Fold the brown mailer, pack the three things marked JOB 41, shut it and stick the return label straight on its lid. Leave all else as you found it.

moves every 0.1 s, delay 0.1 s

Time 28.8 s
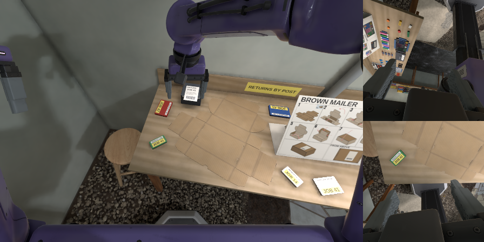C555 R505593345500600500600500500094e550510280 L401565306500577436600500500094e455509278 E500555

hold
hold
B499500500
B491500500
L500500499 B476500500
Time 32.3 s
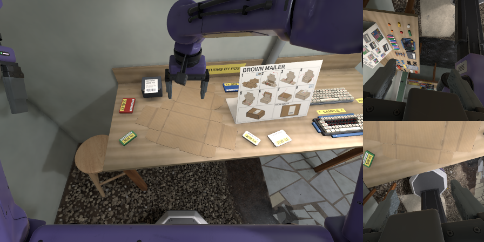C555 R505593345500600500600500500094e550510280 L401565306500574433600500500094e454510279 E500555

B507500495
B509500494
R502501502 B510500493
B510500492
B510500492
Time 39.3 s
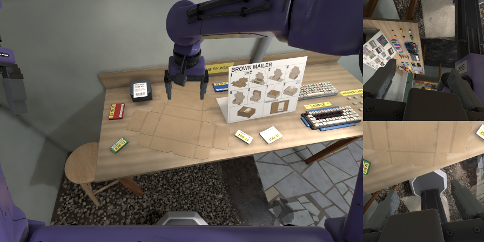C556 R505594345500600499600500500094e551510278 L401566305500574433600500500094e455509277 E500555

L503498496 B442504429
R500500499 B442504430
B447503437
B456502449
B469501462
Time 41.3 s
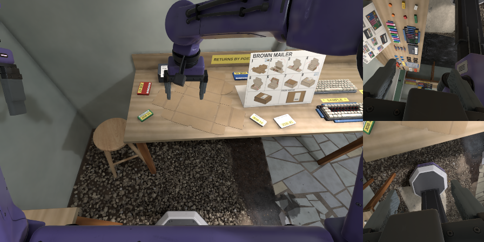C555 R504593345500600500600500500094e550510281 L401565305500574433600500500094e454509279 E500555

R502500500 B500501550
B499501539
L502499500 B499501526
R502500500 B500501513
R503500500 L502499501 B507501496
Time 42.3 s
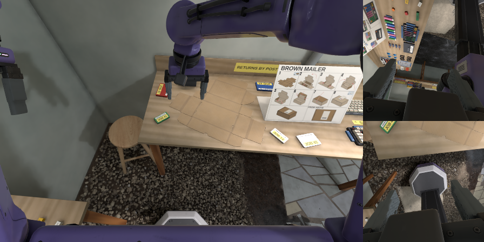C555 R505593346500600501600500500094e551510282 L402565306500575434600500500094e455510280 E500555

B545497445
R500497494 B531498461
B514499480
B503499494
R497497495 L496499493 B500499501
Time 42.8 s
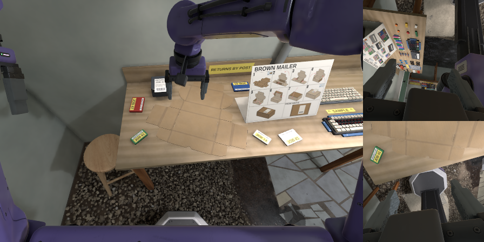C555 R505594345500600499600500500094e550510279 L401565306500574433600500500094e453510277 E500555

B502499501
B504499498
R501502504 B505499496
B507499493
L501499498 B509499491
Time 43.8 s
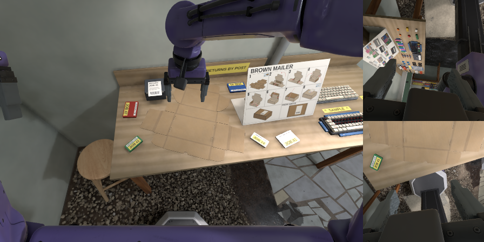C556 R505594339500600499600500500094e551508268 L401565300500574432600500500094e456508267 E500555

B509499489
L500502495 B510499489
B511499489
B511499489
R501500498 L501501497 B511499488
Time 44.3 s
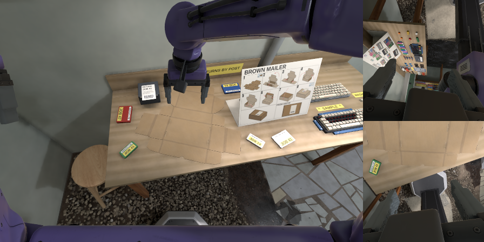C556 R505593337500600500600500500094e552507266 L401565298500574433600500500094e457507265 E500555

B510499488
B510499489
B510499489
B509499488
L501503511 B510499490
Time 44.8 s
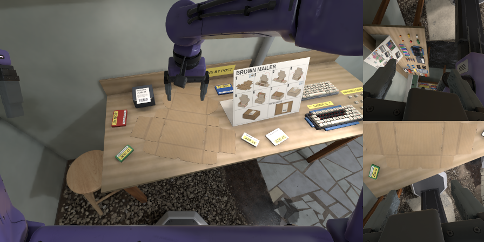C555 R505592344500600501600500500094e551509280 L401564304500575434600500500094e455509279 E500555

B510499492
R500500500 B510499493
B508499493
B507499493
B506499494
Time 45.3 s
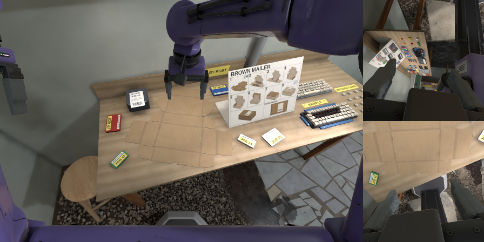C555 R505593345500600500600500500094e550510280 L401565306500574433600500500094e454510279 E500555

B505499495
B504499496
B503499496
hold
hold
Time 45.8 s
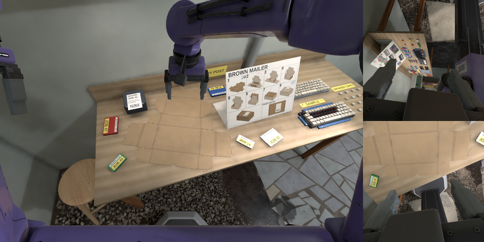C555 R505593345500600500600500500094e550510280 L401565306500574433600500500094e454510279 E500555

hold
B501499497
B503499496
B504499495
B505499496
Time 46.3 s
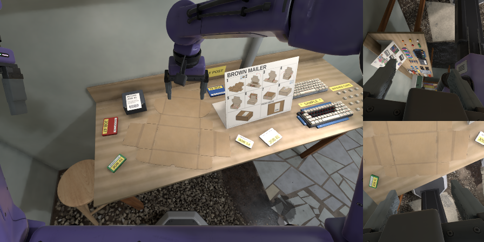C555 R505593345500600500600500500094e550510281 L401565306500574433600500500094e454510279 E500555

B505499496
B505499496
B505499496
B505499495
B505499496
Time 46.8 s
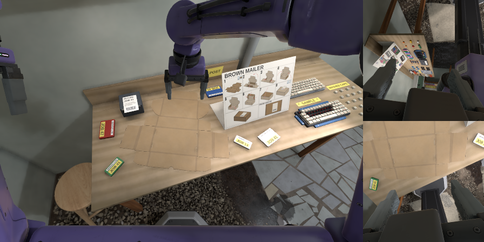C555 R505593345500600500600500500094e550510280 L401565306500574433600500500094e454510279 E500555

B504499496
B503499497
B502499497
hold
hold
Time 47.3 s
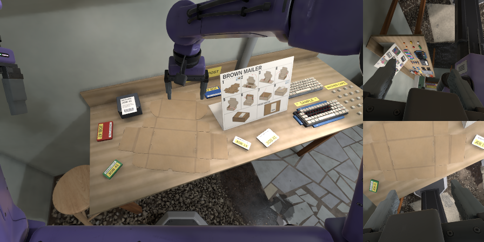C555 R505593345500600500600500500094e550510280 L401565306500574433600500500094e454510279 E500555

B500500500
hold
hold
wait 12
R503503500 L501503502501500500500
R514518500500501501500 L507521511505500500500e492497498
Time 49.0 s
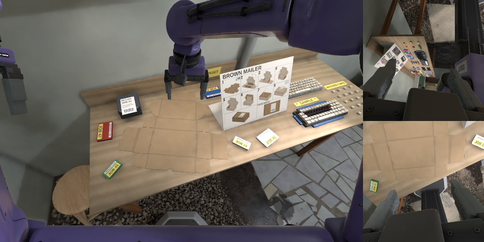C555 R505593345500600500600500500094e550510280 L401565306500574433600500500094e454510279 E500555

R528536499 L514541522509501499500e492499501
R538549499500502501500 L520555530513502498500
R541552499500502501500 L521559533514502498500e496505508
R541553499500503501500 L521559533515501498500e493504509
R540552498500503501500 L520559532515501498500e494507511
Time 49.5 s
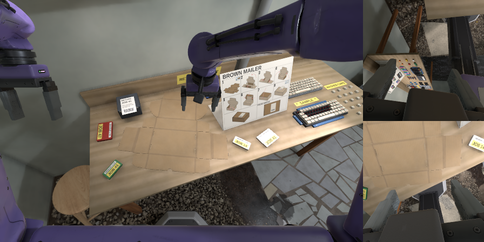C555 R518611345498600500600502497094e555511283 L408585316501584445600498498094e452510280 E500555

R539552497501502501500 L519559532515501498500
R539552498501502501500 L519559532515502499500
R540552498500502501500 L520559533515501499500
R540552499500502501500 L521558534515501499500
R539553498500502501500 L521558533515501498500e503520521
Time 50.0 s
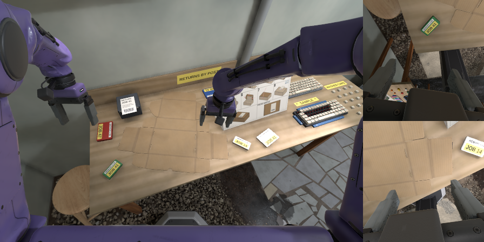C555 R536634344497600500600503494094e562517291 L417611331502594465600497496094e451515287 E500555

R536553498501502501500 L520558533515502498500
R528550499501502501500 L520558533515502498500
R520546499 L519558533515501499500
R511543500 L519558532515501499500
R505541500 L517558530514501499500e498531522
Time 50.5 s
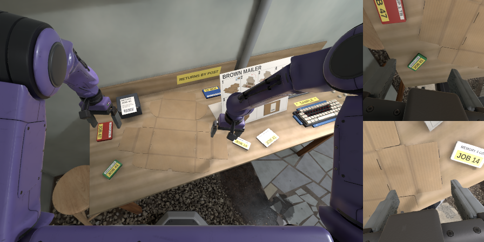C555 R549657343495600500599505491094e568530301 L425638346504599486600495493094e451525297 E500555

R501540500 L514555524511501498500e497532520
R500537500 L510550517508501499500
R500526499 L506546509
L503542504503500500500
L501541501
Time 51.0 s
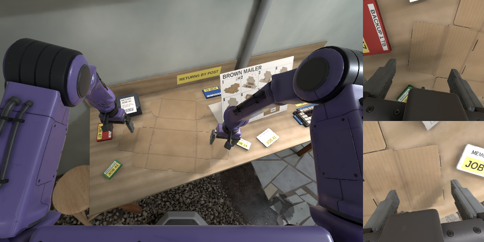C555 R550673343495600500599505491094e567543308 L431661354505600498599495491094e449539306 E500555

L500538500
L500527499
hold
L500502500
hold
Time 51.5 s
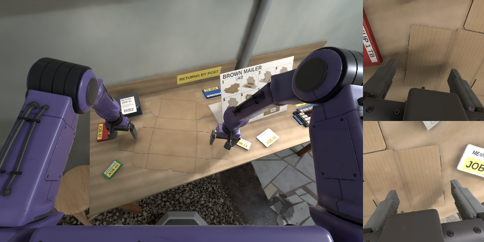C555 R551673343495600501599505491094e567543308 L431674354505600499599495491094e447550310 E500555

hold
hold
hold
R498516501 L504515499
R495529500499500501500 L509528498
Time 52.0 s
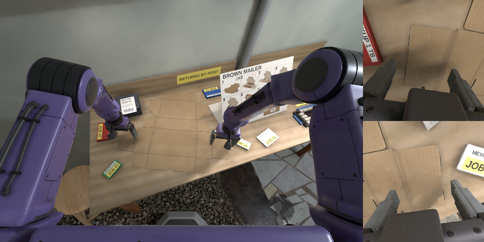C555 R550673343495600501599505491094e567543308 L431673354505600499599495491094e447550310 E500555

R493528500 L511527497
R492513501 L510513500
R491501501 L509502500
R491501501 L509501499
R493499501 L507499499500500499500
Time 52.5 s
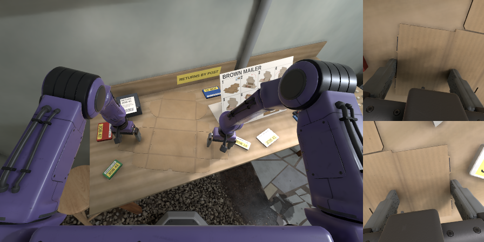C555 R547681344495600500599505491094e564550311 L435681354504600500599496491094e448556312 E500555

R494495501 L506495500
R494487501 L507487500
R492479501 L509479499e506483495
R487472501 L513473498e510478493
R482469501 L518470497
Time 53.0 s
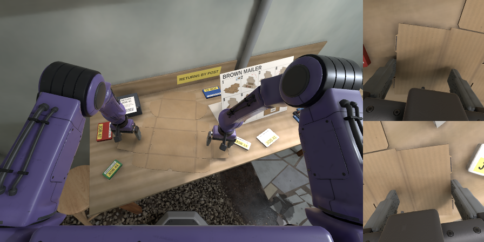C555 R547676344496600500600504491094e563547309 L436676354504600500600496491094e450552310 E500555

R477471502 L523472497
R473476502 L526477497
R469483503 L531484497e505483492
R468489503 L531491497e499487494
R485494502 L515495499e490491498
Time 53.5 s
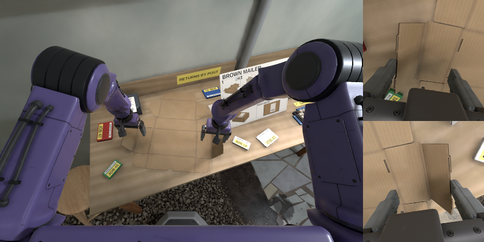C555 R537665345497600500600503491094e558538306 L445664353503600500600497491094e457543306 E500555

R503498503 L497499503
R508505516e517510506 L495505517501500497500
R499511531e510524512 L507510531504500498500
R490516542e501536515 L518515541506500498500
R488518546e495541514 L522517543506500499500
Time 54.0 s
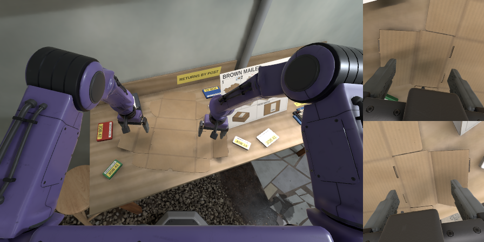C555 R535666354494600500599505491094e559544309 L449666361505600503599495491094e455546308 E500555

R487519543e492545513 L520519540506500499500
R487521538e491544509 L518520535505500500500
R490524527e491541506 L514523525504500500500
R493526518e491537503 L511525516
R495523509e494528501 L508523507
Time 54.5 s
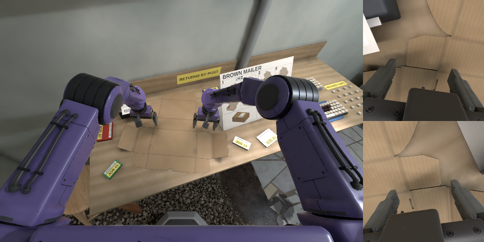C555 R531676368494600499599506491094e556560312 L456675375506599509599495491094e456559310 E500555

R495518504e495520500 L506518502
R495509501e497509499 L505509500
R495504499e497505500 L504504499
R493501500e498503500 L506501500
R492501501 L507500500
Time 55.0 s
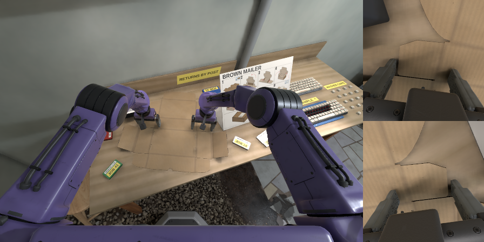C555 R528681370495600500599505491094e554569313 L458680376505599510599495491094e457567311 E500555

R493499501 L506499500e496497501
R495496501 L504496500e495494501
R495490500 L504490500
R494485500 L506485500
R492479500 L509480499
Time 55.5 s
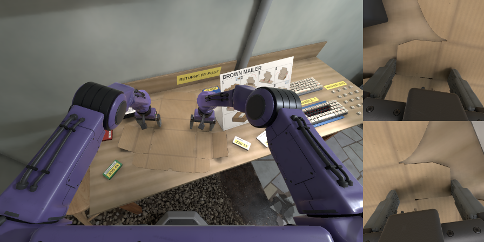C555 R528680370496600500600504491094e553568312 L459679376505599510599496491094e457565311 E500555

R489476501 L512477499e499479497
R484475501 L516476498
R484478501 L515479498500500498500
R497486500 L502486500e491486499
R516493498501500501460 L484493501500500499460
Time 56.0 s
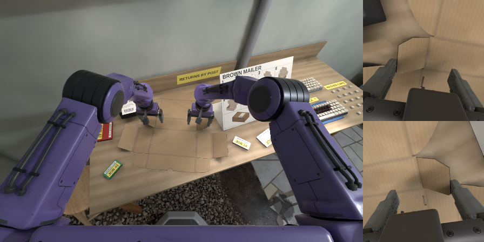C555 R523669370495600500599505491094e552561312 L464669375505599510599496491094e458556310 E500555

R537497495507501497460 L462497502501500501460
R547498492514501494460 L452500500504500504460
R550503489519501494460 L448505499510499503460
R546510491519500496460 L454511500515499501460
R529526499513500498500 L471526505513500500483
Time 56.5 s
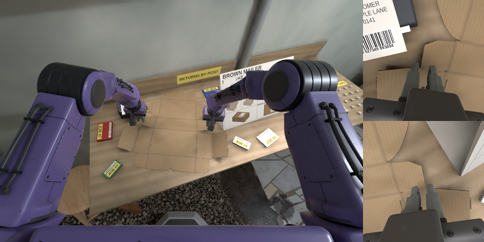C555 R540669367501599517600501490000e555549310 L446668376502598518600499491004e450552310 E500555

R510537507507500499500 L491538509507500500500
R492533510 L509533508
R484516508500500500500 L518516504499500500500
R481493503494500500500 L520493499494500501500
R483478500489500501500 L517478497489500501500
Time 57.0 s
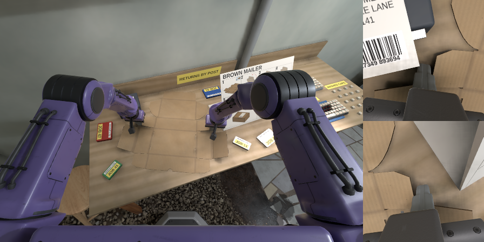C555 R542680369502597525600500491000e551556310 L445680377503597525600500491000e445560311 E500555

R483472501484500502500 L518472498484500501500
R479475503482500502500 L522475499482500501500
R475480505485500502500 L526480499485500501500
R471484505490500501500 L529485498490500501500
R467491503495500501500 L533491497
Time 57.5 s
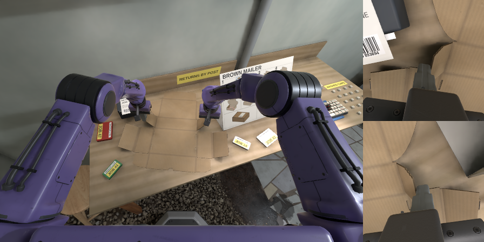C555 R533669370500600503600500491000e554556311 L454669377500600503600500491000e452559311 E500555

R466497502 L534497496497500500500
R467507502 L533507496e512511498
R470517502 L530518497e506519500
R476527502 L524528498e501525500
R482531502e490523499 L518531499e500530501
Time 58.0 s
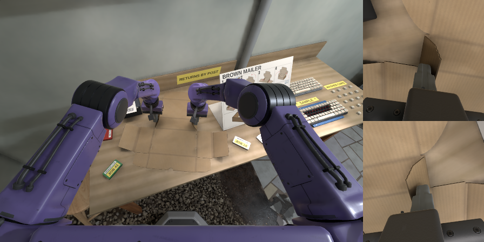C555 R519671372500600500600500491000e547564311 L468671376500600500600500491000e458563311 E500555

R489527501e494531497 L511527499
R494519501 L506519500
L502509501501500500500
R500501501 L500501501
R502492500 L498491500
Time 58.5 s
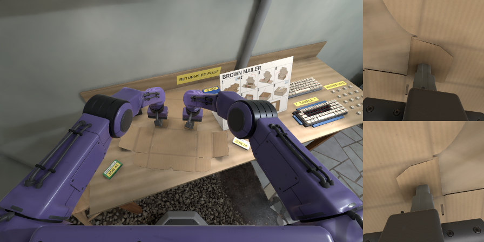C555 R515680372500600500600500491000e544576311 L472680376500600500600500491000e458574311 E500555

R505480500 L494480501
R514469500 L486468502
R521464498 L479464501
R527463497 L473463501
R528465497 L472466502
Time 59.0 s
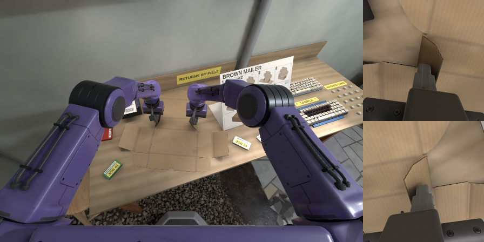C555 R520669372500600500600500491000e547565311 L467669376500600501600500491000e457563311 E500555

R520477498 L480477502
R510489499 L491489501
R502498499
hold
hold
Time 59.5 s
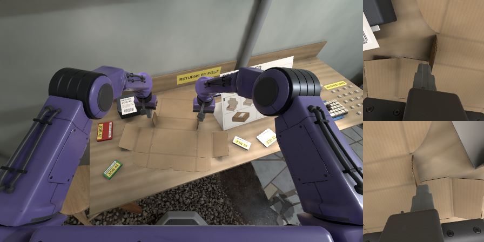C555 R526662371500600500600500491000e552554311 L461661377500600500600500491000e453555311 E500555

hold
R496498475500500502540 L500498474500500499540
R493496450500500503540 L501496449500500497540
R491496430500500504540 L500496429499500496540
R493499425501500503540 L497498425499500496540
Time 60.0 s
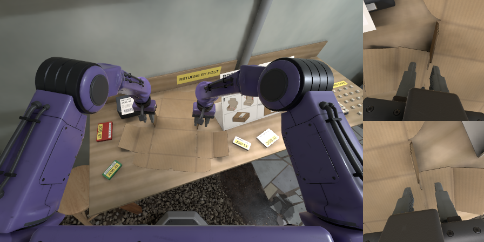C555 R525661360497600500600503491053e552548308 L461661366502600500600498491039e453548308 E500555

R499510427500500502539 L490510428499500498540
R505521432 L484522433499500499527
R509530438 L480532439
R509534444 L481534446
R505535458 L488534459
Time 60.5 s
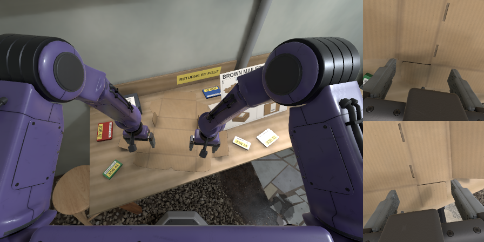C555 R526668330495600500599505491094e547535303 L455668336505600500599495491094e449535304 E500555

R500533475 L496532475500500500500
R496527490 L502527489
R496520498500499501500 L504520497
R496510501 L505511500
R496503500 L505504499
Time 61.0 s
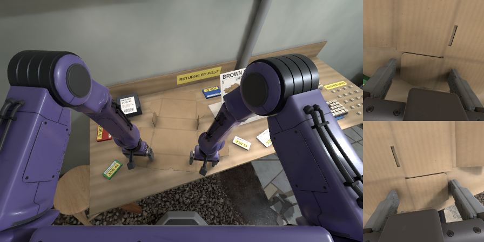C555 R525681321494600500599506491094e541544305 L454681327505600499599495491094e447544308 E500555

R493501500500500500500 L507501499
R491501500 L508501499
R493499501 L507499500
R495496501 L505496500
R495490501 L506491500
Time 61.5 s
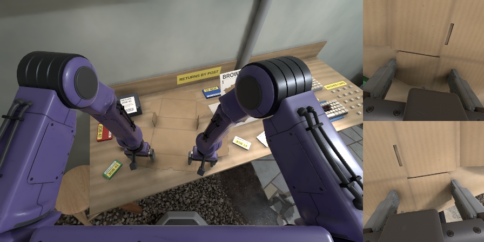C555 R524681321496600500600504491094e539545304 L455681327504600500600496491094e450544308 E500555

R494484501 L506485500
R491479501 L509479499
R488476501 L512476499
R484476502 L516476499
R484479502 L516479499
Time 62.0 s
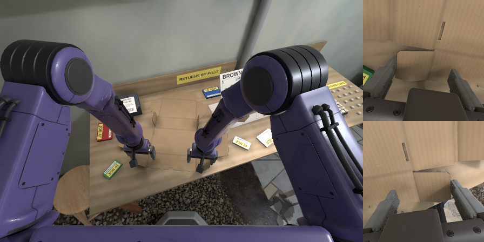C555 R522673321496600500600504491094e539539302 L457673327503600500600497491094e451538305 E500555

R497486501 L503486500
R512493500e520492502 L488493501
R517497499e524496506 L483497502
Re522499507 L490499501
Re518501506
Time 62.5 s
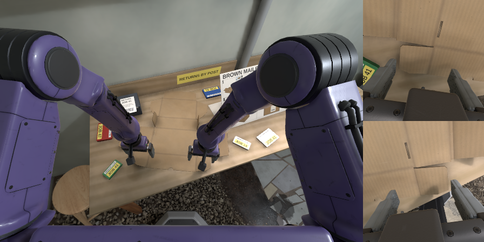C555 R524668321495600500599505491094e544533300 L456668327505600500599495491094e449533302 E500555

Re517503506
Re519504506
Re521505507
R504500500500500499460e522504506 L495500501500500500460
R522500499500500497460e520501503 L478500502500500503460
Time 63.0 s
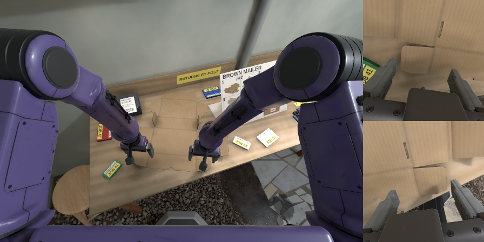C555 R524668321495600500599505491094e552535303 L456668327505600500599495491094e448533303 E500555

R540502497500500495460e517497500 L460502503501500505460
R549506496500500496460 L451506504501500505460
R544515495500500498460 L456515503500500503460
R526530497500500499475 L473530503500500501477
R507539499 L492539501
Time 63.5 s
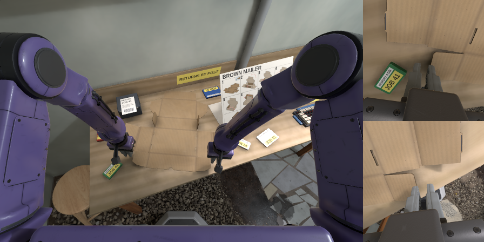C555 R541671320499600500600501491000e560535305 L439671328500600500600500491000e441535305 E500555

R490531502 L509531500
R482512502 L518512499
R482489502 L519489498
R485476500 L517475497
R483471501 L518471497
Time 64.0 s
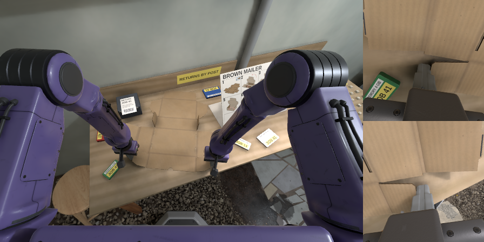C555 R537678320500600500600500491000e553543307 L443678328500600500600500491000e443543308 E500555

R479473501e509483493 L522474497
R474478503e505488495 L526479498
R471483503e499493496 L529484498
R468491503e490500498 L532491497
R467498502e485506500 L533498497
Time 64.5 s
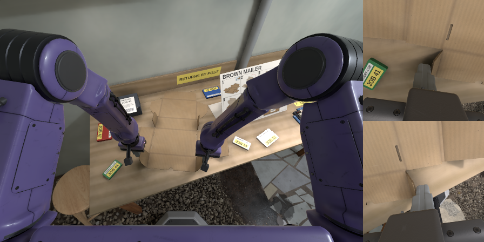C555 R526668321500600500600500491000e554536304 L454668327500600501600500491000e451533302 E500555

R467509503e479513503 L532509497
R470518503 L529518498
R476527502 L524527498
R483530502 L518530499
R490526501 L511526499
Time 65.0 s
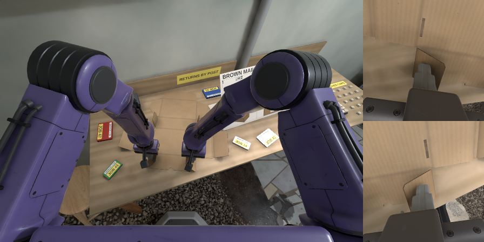C555 R513674322500600500600500491000e546542305 L467674326500600500600500491000e462538302 E500555

R495518500 L505518500
R498508500
R500500500 L500500500
R502490499 L498490500
R506479499 L493479500
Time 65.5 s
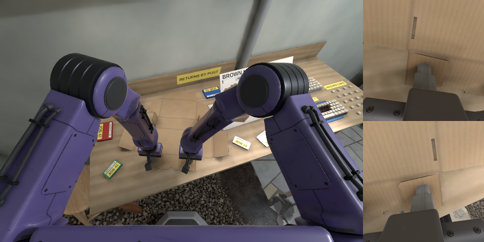C555 R511680323500600500600500491000e541548307 L469680326500600500600500491000e464544304 E500555

R514468499 L485469501
R522464497e529469494 L478465501
R528464497e531467491 L473464502
R527467498499496500540e531471490 L476466504499504500540
R518477499499481500540e527483494 L496473510500519500540
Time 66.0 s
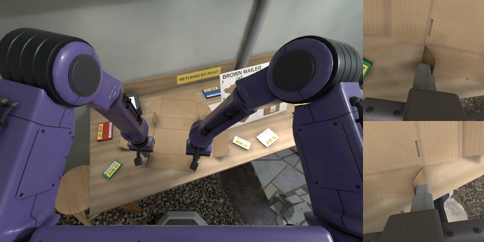C555 R519665322499600500600501491000e550536304 L460666327500600501600500491000e458532300 E500555

R507487499500465500540e526496501 L518481516500535500540
R500494500500453500540e525506505 L534489521500546501540
R498496501500450500540e524509506 L539494523500550501540e512507502
R497496501500450499515e524511506 L540501524500550500525
R497496501501451500500 L540506525500550500500
